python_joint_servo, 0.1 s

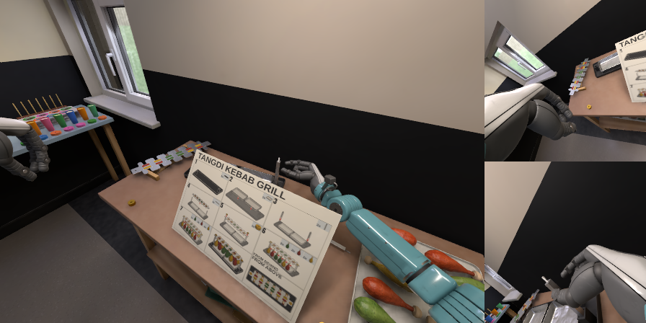R joints 34 33 -31 78 53 -3 76, 672 -220 143, 56 83 -8, 83 -56 -1, 16, tips 16 25 124, 16 68 126, 6 43 74. L joints 65 60 -20 111 65 -102 29, 491 370 323, 0 0 -100, -100 0 0, 10, tips 15 -35 125, 21 -59 125, 4 -59 125. Torso joints 312. Base. Head -6 36. Camera 153 -9 563, 80 -8 -59, -10 -99 0
right.servo_j([0.602, 0.576, -0.546, 1.361, 0.924, -0.056, 1.321])
right.gripper.move(0.016)
right.move_thumb(0.016, 0.025, 0.124)
right.move_index(0.016, 0.068, 0.126)
right.move_middle(0.006, 0.043, 0.074)
left.servo_j([1.130, 1.044, -0.357, 1.939, 1.128, -1.787, 0.508])
left.gripper.move(0.010)
left.move_thumb(0.015, -0.035, 0.125)
left.move_index(0.021, -0.059, 0.125)
left.move_middle(0.004, -0.059, 0.125)
torso.move(0.312)
base.move(0.000, 0.000, 0.000)
head.move(-0.101, 0.635)

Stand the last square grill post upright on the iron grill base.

right.servo_j([0.559, 0.610, -0.456, 1.464, 0.913, -0.142, 1.334])
right.move_index(0.015, 0.069, 0.125)
right.move_middle(0.006, 0.044, 0.073)
left.servo_j([1.130, 1.044, -0.357, 1.938, 1.127, -1.786, 0.508])
